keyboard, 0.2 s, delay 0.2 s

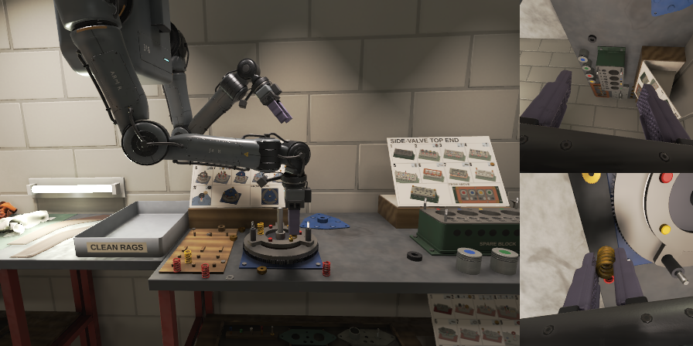R 88 292 749, 0 100 1, 5 -1 100, 21. L 87 -13 992, 58 79 -17, 28 0 96, 76. Base. Camera 419, 0 18 98, 100 2 0

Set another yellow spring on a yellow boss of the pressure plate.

R> x21 B 0 0 4.4
